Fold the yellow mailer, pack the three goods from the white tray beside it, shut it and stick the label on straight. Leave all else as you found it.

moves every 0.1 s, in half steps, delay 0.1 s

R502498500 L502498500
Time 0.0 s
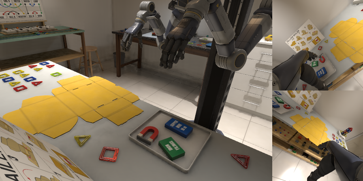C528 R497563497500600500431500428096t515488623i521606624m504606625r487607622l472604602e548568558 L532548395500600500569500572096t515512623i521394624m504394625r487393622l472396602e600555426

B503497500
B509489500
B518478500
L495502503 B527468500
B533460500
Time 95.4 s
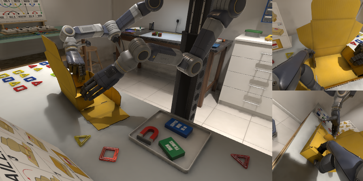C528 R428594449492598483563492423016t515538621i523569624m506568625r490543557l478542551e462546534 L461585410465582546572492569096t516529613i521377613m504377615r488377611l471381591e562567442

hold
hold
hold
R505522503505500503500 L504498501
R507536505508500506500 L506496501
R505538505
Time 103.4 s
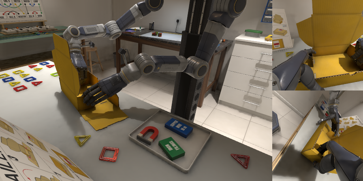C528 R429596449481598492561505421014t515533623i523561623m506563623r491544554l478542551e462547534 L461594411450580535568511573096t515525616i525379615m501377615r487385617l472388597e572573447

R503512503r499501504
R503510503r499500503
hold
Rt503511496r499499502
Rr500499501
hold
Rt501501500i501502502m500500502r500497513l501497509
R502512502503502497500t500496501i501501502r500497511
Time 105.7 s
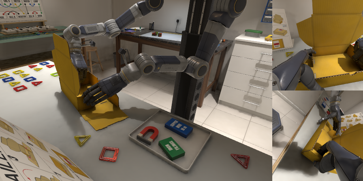C528 R429596449479598498559511420003t514535623i522553624m505553624r490543557l479540556e461544534 L461594411450580535568511573096t516525616i525379615m501376615r487385617l472388597e572573447

R494536510i499483492l500500498
R492540512
R492544512l500501498
hold
hold
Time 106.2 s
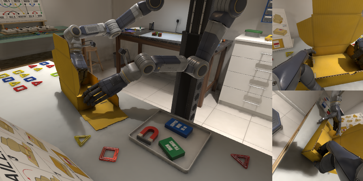C528 R429596449478598497559511420003t514534623i523552624m504552623r490544555l478540554e461545534 L461594411450579535568511573096t516525616i525379615m501376615r487385617l472388597e572573447

R494534512503502495500l500501498
R496528509501500494500t504526490i497488495m501489495
R496526509499500494500t501509497i499496498m501496498l501500500
R496526509499500494500t500499500i500501500m500501500l500499501
R497524507499500494500t500498500i500503500m500502500
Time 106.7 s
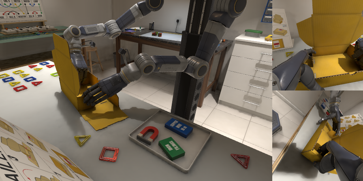C528 R429596449480598495560508420004t514532624i524552624m503552623r490544555l478541552e461545534 L461594411450580535568511573096t516525616i525379615m501376615r487385617l472388597e572573447

Rt500498500i500504501m499504501
R498520509499502494500t500498499i500505500m499505500r500500501
R498518509499500494500t501499500i500508501m501507501r500499504l501500503
R498518509499500494500m502507501r500498510
Rt502500501i500505501m502506502r500498509
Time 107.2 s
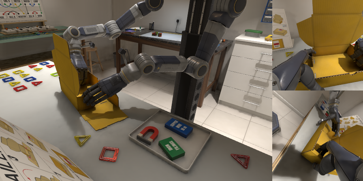C528 R429596448482598493561505421017t514527624i524559625m503559624r490543554l478540554e462546534 L461594411450580535568511573096t516525616i525379615m501376615r487385617l472388597e572573447

Ri500503500m502503501r500498515l501500502
Rt501502500m502502501r500499515
Ri500501500r500499514l500500502
Rr500500513l500500502 L498502500500500500500
Rr500501513
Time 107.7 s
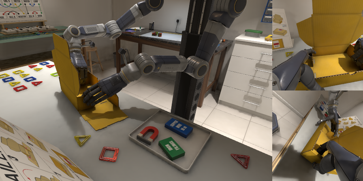C528 R429595449482598491560504420020t516529624i524564625m506563625r490540559l478540557e462546535 L461594411450580535568511573096t516525616i525379615m501376615r487385617l472388597e572573447

Rr500501514 L498502500
Rr500501515l501500501
Rr500502515 L498502500500500500500
Rr499502516
Rr499503517l500499501
Rr499503518
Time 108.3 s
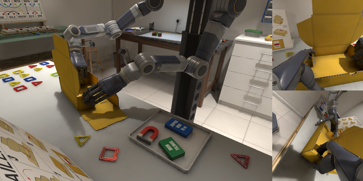C528 R429595449482598490560503420020t516529624i524564625m506563625r490538562l478540559e462547535 L461594411450580534568511573096t515525616i524379615m501377615r487385617l472388597e572573447

Rr499504517
R498530502r499505517l501500500 Lt500501499r500499499l500499499
R500528502r499506517 L498502498t500503498i497499499m503501500r500495496l499496496
R500524500r499507517 L498504500502500500500t500505497i497498498m503500499r500493494l499493494
R500522500 L500506502504502499500i497497498r500492494l499493494
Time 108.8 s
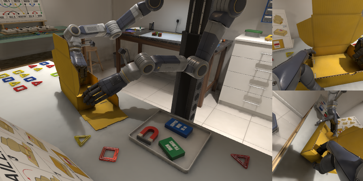C528 R429594449482598490560503420019t516529624i524564625m506563625r490538566l479539559e462547536 L461594411450580534568511573096t516526614i524379614m501376615r487382615l472386595e572573447

R502522500r499506514 Lt499503498i496498498
Rr500504508 Lt499502499i496498499m504501500
Rt499503500r500501505 L502504502502500498500i495499499m504502501
R501506504r500500504 Li494500500m505503501
Rt499503500r500499501
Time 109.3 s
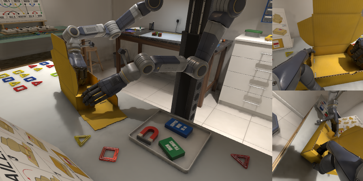C528 R429596449483598492560504420021t515528624i524564625m506563625r490545577l479539559e462546534 L461594411451580535568510573096t515531612i524375612m502373612r487376610l471380590e572573447

Rt500504500r500498501 Lt500499500i493501500m505505502
Rm500499500r500496495 Li493502500m506505502
R501502504t500502499i500496500m500495500r500496491 L502502502503502497500i492502500
R501494504t500502499r501496490 L502500500505504497500m507506503
R500486502500502500500i500495500m500495500 L504500499505504495500t500497502i496502501m504503501r500505504l501504504
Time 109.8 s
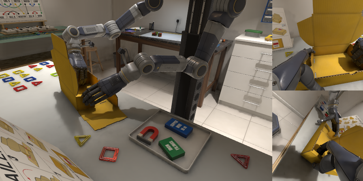C528 R429596449484598493561505421019t515527625i524562625m506561625r489542571l479539559e462546534 L461594411452580536569509572096t515531611i523376612m502374612r487376610l471380590e572573447

R500482500i500495500m500495500 L504500499505504495500t500495503i497503501m503503501
R499486504498502498500t500503499i500495500m500495500 L504502499505504497500t500495503i498503501m502503501r500499499l500499499
R496494509495500495500i500495500m500495500 Lt500495503i498503502m502503501
R496500509493500495500i500495500m500495500 Lr500501501l500501501
R497506507t500509498i500499499m500498498r500500498 Lt500499500i497501501r500504503
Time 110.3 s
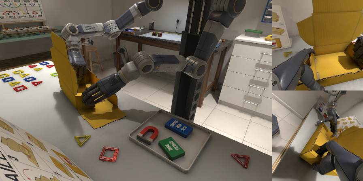C528 R428593450486599491560502420016t515524625i524555626m506554626r490541567l479539559e461546535 L461593411455580539571506570096t515525615i524379614m502374612r487376611l471381590e571572446

R499508504500500500500t501515497i499498499m500497498r500500497l500500498 Lt500499500i497501501m501504502r500505504l501504504
R500508502t501520495i499497498m499496497 L503502497i497501501m501505503r500504502l500503502
R502506500t501518496r500500497l501500497 Lr500503502l500502502
Lt500502499
Rt501516496r500500497l501501498 Li497500500m502504502
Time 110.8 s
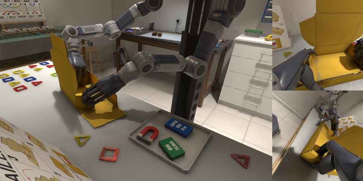C528 R428596451486599491560502420010t515527625i523552624m506552624r490542566l479539557e462546535 L461593411455580539571506570096t515524615i524381615m502374613r487383615l472386595e570572446

Rm500498499l500500498 Lt500503499i497499499
Rr500500497l500500498 Lm502503502
Rl500500498
Rr500500497l500500498
Rt501517495r500500497l500501498
R504500499t502528490i498494497m500493496 L502504502
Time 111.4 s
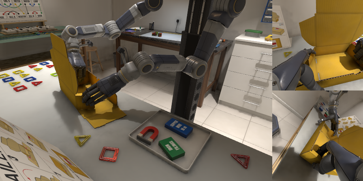C528 R428596451485599491560502420010t515527625i523552624m506551624r490544564l479540553e462546535 L461593411455580539571506570096t515527614i524380615m502374613r487383616l472386595e570572446

R504502499t504539483i497488494m499488493r500500497 L499504506
R502504502493500495500t504539482r500500498l500501499 L498504509
R500502502488500490500t504540481r500500498 L495504507t500503498i497496498m502503501r500492494l500495495
R500504502485500489500t503539482i499493497m498492496l500501499 L495504507i496495497
R498504502483498487500r500499498 L495504507m503504502
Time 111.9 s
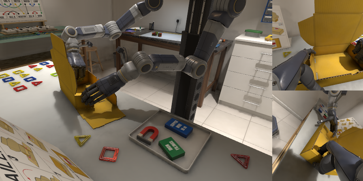C528 R428596451488598487562497421004t516529624i522547622m507547622r489548563l479541552e462547535 L460593412454580539571506570096t515529613i524379614m502373612r487380613l472385594e570572446

R499506504482498486500 L497504507i495497497m503506502l499496496
R499508504482500486500 Li494498498m504507503
R499508504487502489500 Lm504508504
Rm498493495 Li493498498m505509504
Ri498494497 Lm505511505
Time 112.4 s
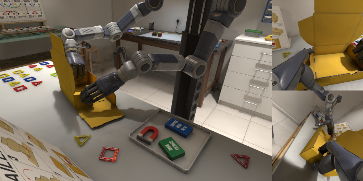C528 R428595451494597477563486424004t516528624i522547623m507547623r489550564l479542551e464549535 L459593413454580538571507571096t515530612i524377613m502371611r487375610l471381591e570572446

Rt503540482 Li492498498
Lm506512506
R498508502502504498500 Li492498498m506513506
R500508502511508504500e495494505 Li491498498m506514506
R500506502516510509500 Lm507515506
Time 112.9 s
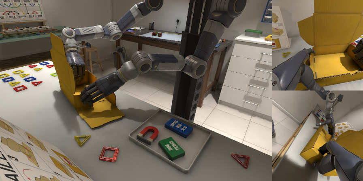C528 R428595451492598481563491423004t516529624i522548623m506547623r489549564l479542551e463548535 L459593413454580538570507571096t515531612i523377613m502372612r487375610l471381591e570572446

R499502504517510511500t502539482 Lm508515506
R500500502517510511500i499492496m499491495 Li491496497m508516506
R502498502519510512500
R502498502520508516500i498490496m499489494 Lm509516506
R502496500520506516500r500499499 Li491495496m509517506
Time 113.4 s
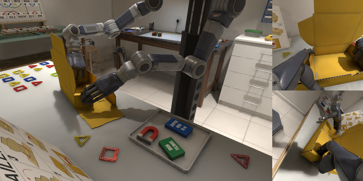C528 R427595452478598502556514419003t515532624i523550623m507550623r489547561l479542551e461545535 L459593413454580538570507571096t515530612i522379614m501374613r487375610l471381590e570572446

R502496500515504511500
Li490494495m510517506
R500500502502502502500r500499499 Lm510518506
hold
Li490493494
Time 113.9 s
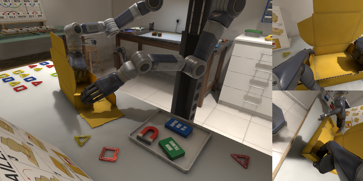C528 R427595452473596510554523419004t514531624i522549624m504550624r489546560l479542551e459543534 L459593413454580538570507571096t515530612i522379614m502374613r487375610l471381590e570572446

Lm511519506
Rr500499499 Li489493493
R502504502 Li489492493m511520506
R500508502500500500500 L501506504502500500500
R500508502498498500500 Li489491493m512521506
R500508502498498500500t502535485i499491496r500499499 L503506505502500500500i488491492
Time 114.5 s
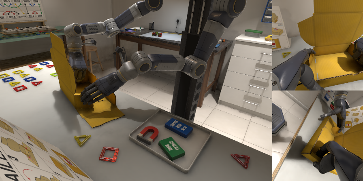C528 R427596452473596509554522419004t514531624i522549624m504550623r489545559l479542551e460543534 L459594413454580538570507571096t515530612i522379614m502374613r487375610l471381590e570572446

Rt501516495i500496498m501495498r500500499 Li488490492m512522506
R502504502502500500500t500499500i500501500m500501500r500501500
Rt500498500i499502500m500502500r500500501 Li487490492m512523506
Rt500498499i499503500m499504500 L503504503504500501500i487490491
Rt500497499i500504500m499504500 Lt499500500m513524506
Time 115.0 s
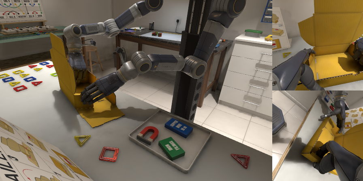C528 R427596452474596507555521419007t514529624i522551624m504551623r489545558l478542551e460544534 L459594413454581537570508571096t515530612i522378614m502374613r487375610l471381590e570572447

Rt501493500i501514501m499513501r500498502l500499502 L503504503
Rt501491500i501518501m501515502r500499503l500499503 Li486490491
Rt501496501i501519501m502513502r500496505l501497504 Lm512525506
Rt500500501i501512500m503507501r500497505l500499505
Rt500503500i501503500m501503500r500499504l500500503 Lm513525506
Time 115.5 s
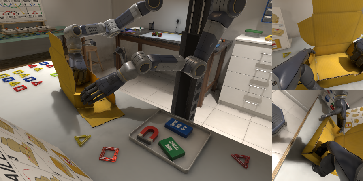C528 R427597453474596508555521419033t515520624i523569625m504567625r490543562l478540554e460544534 L459594413453580536570509571096t515530612i522378613m503374613r487375610l471381590e570572447

Ri500498501m502502500r500499504l500500503 Li485490490m513526506
R502500500i500496501r501499504
Ri500496500m502501500
R504498499i500497500l501500501 Li484489490m513527506
R504498499m500499500r500499500
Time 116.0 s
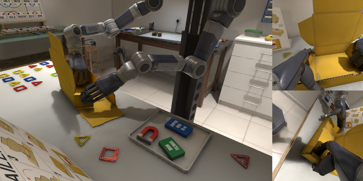C528 R427597452474596508555521419033t515524624i524571626m507571625r490540568l479539559e460544534 L459594413453581536570509571096t515530612i522378613m503374613r487375610l471381590e570572447

R502498500i500498500r500500499l500500501 Lt500499500
R502494500498500500500 Li483489489m513528506
R502490498498500498500r500500499
R502484500495498497500r500500499
R502476500493498495500m500499500 Lt500498502m514529507
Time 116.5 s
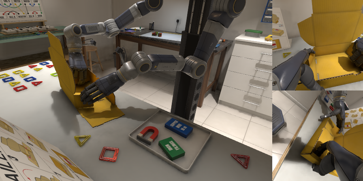C528 R427596452475596507555520419032t515523624i524570626m507570625r491540568l479539560e460544534 L459594413453581536570509571096t515531611i522377613m503374613r487375610l471381590e570572447

R502480502t500499500i500499500m500495500r499501499e497492505 L503506503
R500492502495500497500e497494503 Lt499497502i482489490
R500500502m500495500 Li482489489m513530506
R499502504497498497500t500503500i500498500m499499500
R499500504497498497500t501508499i499496499m499497499r500500498l500500499 Lm513530506
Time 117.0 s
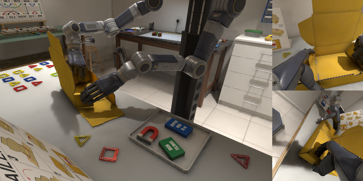C528 R427592452478597502557514419031t515522624i524569626m507566626r490540566l479539560e460543536 L459594413453581536570509571096t515530612i522376613m504375613r487375610l471381590e570572447

R501500504496500499500i499496499l500500498 L502506502506500499500i481490488
R501500504496500499500t501506499i500496499m500496498r500500497
R500500502495498497500t500506499i500496499m500496498l501500498 Lt500499500
R498500502495500497500t500507499m500496499r500500498 Li480489488m513531506
R499500504495500497500t500508498i499496499m500496499l501501499
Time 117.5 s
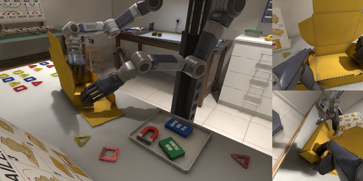C528 R427593453480598497558510419022t515527624i524565625m506564624r490540564l478539558e461544537 L459594413453581536570509571096t515530612i522377613m504375613r487375610l471381590e570572447

R499500504495500495500t500510497i499496499r500500498l500501499
R499502504495500495500t500511497i500495499m500495498
Rt500511497i500495499r500500499l500500499 Lt500499501i479489488m513532506
Rt500512497i500495499m500495499r500500499 L504504501
Rt501513496i499495499m500495499
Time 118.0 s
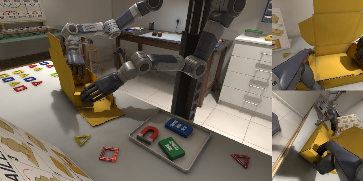C528 R426593453483598494559505419016t515530623i523562624m506561624r490541561l478540556e461545537 L459594413453581536570509571096t515531611i522377613m504375613r487375610l471381590e570572447

Rt501514496i499495499m500495499r500500499l500500499 Lt499500500
Rt501515495i499495499m500495498 Li478489487
Rt501517495i500495499m500495498
Rt501518494i500495499m499495498
Rt501519494m499495499l501501499 Lm513532506
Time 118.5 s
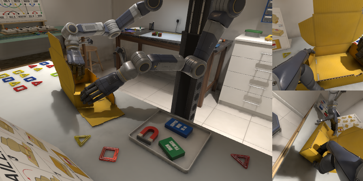C528 R426593454483598494559505419008t516533623i523557624m506556623r490542560l478540555e461545537 L459594413453581536570509571096t515532611i522377613m504375613r487375610l471381590e570572447

Rt500520493i499495499m499494499r500500499
Rt501521492i499495498m500494498 Li477489486
Rt501523491i499493498m500493497
Rt501524490m500492496l500500499
R503502497500500500500t501525490i499492498r500500499 L503506503m514533506
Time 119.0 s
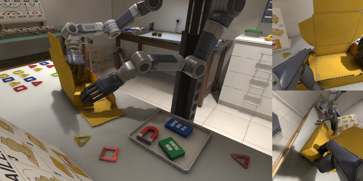C528 R426593454483598494558505419004t516535623i523555624m506555624r490542559l479541554e461545538 L459594413453581536570509571096t515532611i522377613m504375613r487375610l471381590e570572447

R505504497502500502500t501526489i498492497m499491496 L503506503504498501500
R505506495505500503500t501526488i498491496m499490496 L503508505502498502500
R505506495507500505500t502527488r500500499 L503508505503498503500
R505506497t502529487i498490496m500490495l500500499
R506502499t502530486m500489495
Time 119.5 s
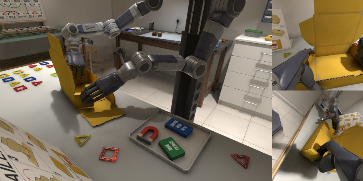C528 R426594454481598497558509419004t515536623i523554624m506554624r490542558l478541553e461545537 L459594413452581534568510572096t515532611i522378613m503375613r487375610l471381590e571572447

Rt503531485 Li477487485
Rt503532484i499489495m499489494r500501499l501501499
R504502501
Rt503533483i498488495m498488494
hold
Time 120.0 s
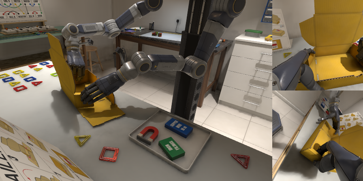C528 R426595454481598497558509419003t515536623i524554624m507554624r490543557l478542551e461545537 L459594413452581534569510572096t515532611i522378613m503375613r487375610l471381590e571572447

hold
Li477486485
Li477486484
Rr500500499
R502500500500500500500t502526488i499491496m501491496l500500499 L505506503506502501500
Rt501521492i500494498m502494498 L506504501508504498500
R502502500498500498500t500517493i500496498m502495498 L506502499509506496500
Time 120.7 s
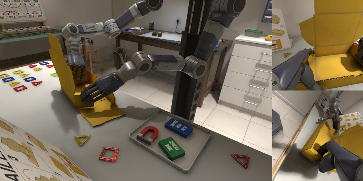C528 R426594454481598497558509419003t514536623i523555624m504555624r490543556l478542551e461545537 L459594413452581535569509572096t515532611i522377613m503375613r487375610l471381590e571572447

Rt500514495i500497499m501497499 L504500499511506493500
R502502500498500498500t499512495i499498499 L504502501511504495500
Rt499511496i500498499m500498499
R502506502500498498500t498510497i500499500 L503504503506502499500
R502510502m500498500 Lt500499501i477485483
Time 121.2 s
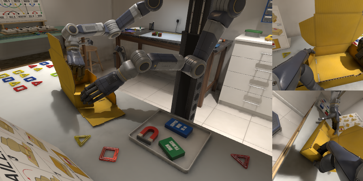C528 R426594454482598495558506419005t515536623i523556624m506555624r490543556l478542550e461545537 L459593412456581539571505570096t515532611i522378613m503374613r487375610l471381590e569571446

R502514502500500500500t499509497
R502516502 Lt500499501
R500520502500500498500t499508497
R500524502
R501528504t502508498i499497499m499497498 Lt501499500
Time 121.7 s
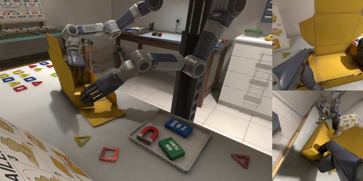C528 R425595454483598494559505419006t514535623i524556625m507556625r490544555l478542550e462546537 L459593413456581539572505570096t515531612i522377613m503374613r487375610l471381590e569571445

R499532506t502508498i499498499
R499532506502500498500l500500501
Li477486483
hold
hold
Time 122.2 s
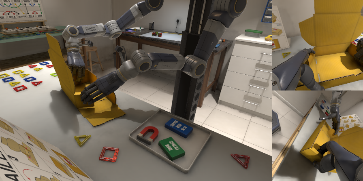C528 R425596454481598492559505420006t515534624i523555624m506554624r490543554l478542551e462546537 L460593413457581539572505569096t516531612i522377613m503374613r487375610l471381590e569571445

R498502500500500500500 Lt499498501
hold
Rt501508498m500497499 Lt499499501
hold
Lt499500500
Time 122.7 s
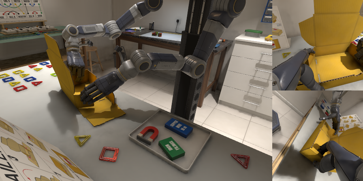C528 R425596454481598492559505420006t515534624i523555624m506555624r490543555l478542551e462546537 L459593412456581539572505570096t515531612i522377613m503374613r487375610l471381590e569571445

R502498500500500500500
hold
Lt499500500
hold
R502498500
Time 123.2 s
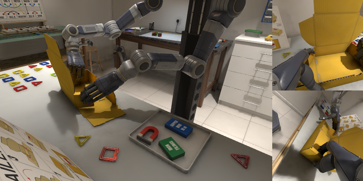C528 R425595454481598492559505420006t515534624i523555624m506555624r490543555l478542551e462546537 L459593412456581539572505570096t515532611i522377613m503374613r487375610l471381590e569571446

Lt499500500
Li477487484
hold
R502502502t500506499m500498499
R503518505502500498500t500502500i500499500m500499500 L502504502510504498500
R504530507503502493500t500499500i500501500m500501500 L504502501511506495500
R502532510t500498500i500503500m500502500r500500501 L504502501511508493500i477486484
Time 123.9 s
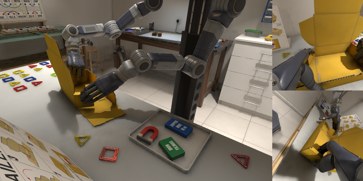C528 R425596454481598492559505420007t515534624i523555624m506555624r490543554l478542551e462547537 L459593412457581540572504569096t515532611i522377613m503374613r487375610l471381590e568571445

Rt500498499i500504500m500504500r500500501 L502502500511506493500t500499500
Rm500503500 L500502502509504496500t501499501
hold
Rt501501500r500500502
hold
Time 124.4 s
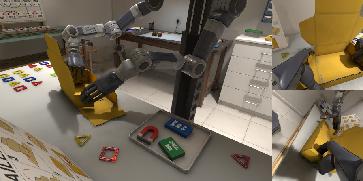C528 R425596453482598492559505420015t515529624i523559624m506559624r490543552l478542551e462547536 L460592412461581544575500567096t515531612i522377613m503374613r487375610l471381590e567570443

hold
R501522512r501500503
R500518510t500502500r501500504 Li477485483
R500514508
R501512506r500501504
R501512506t500502499r500501505
Rr499501505
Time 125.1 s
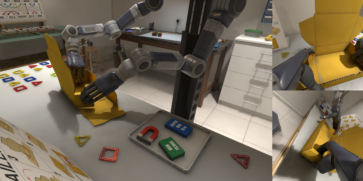C528 R425596453482598493559505419014t515530624i523559624m506559624r491543553l478542551e462546536 L460592412461581544574500567096t515530612i522377613m503374613r487375610l471381590e567570443

Rr499501505
hold
Rt501501500
hold
Rt500499501i501499501m500497501r500497513l501497509 Li477485483
Ri501498501r500497511
R501512504i500497501m500496501r500497510l501498507
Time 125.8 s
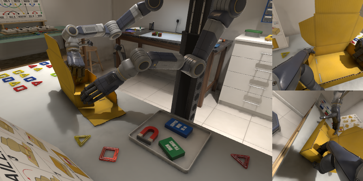C528 R425595453482598492559504419014t515530624i524559625m506558625r490542558l478540555e462547537 L460592412461581544574500567096t515530612i522377613m503374613r487375610l471381590e567570443

Ri500495500m500495500
R500516502i500494500m500495500
R500514502i500494500 L501508504
R500510502t500506499i499499499m500498498r500500505 L501512504
R500508502t500508498i499499498m500498497r500500503l501501498 L501514506
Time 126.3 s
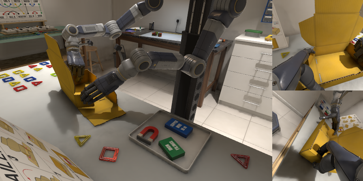C528 R426595453482598492559504419008t515529625i524553626m506553626r490540560l478539559e462546537 L460592412461581544574500567096t515530612i522377613m503374613r487375610l471381590e567570443

R500506502m500498498r500501501 L504516507505500497500
Rt501508498i500497499m500496499r500501500l501500497 L504518507
Rr500501499l500500497 L504518507
L506518507
Ri499499500l500501498 L506518507509502496500
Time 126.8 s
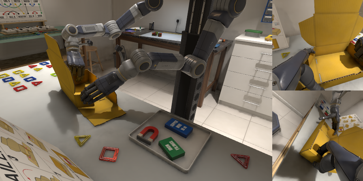C528 R426595453483598493559505419006t515531624i524552625m507552625r490542559l479539556e462546536 L460592412459581542574502567096t515530612i523376613m504374613r487375610l471381590e568571444

Rl500501498
Li477487483
R502500500500500500500
hold
Li477487484
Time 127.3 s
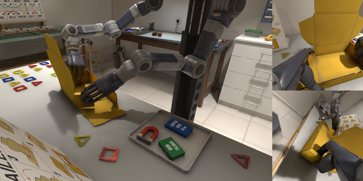C528 R426595453483598493559505420006t515531624i523552625m507552625r490542559l478540554e462546536 L460593412459581542574503567096t515531612i523376612m504373612r487375610l471381590e568571444

Lt500499500
R502498500 Li477487485
hold
hold
Lt499499501i477488486
Rt500508499i500499500
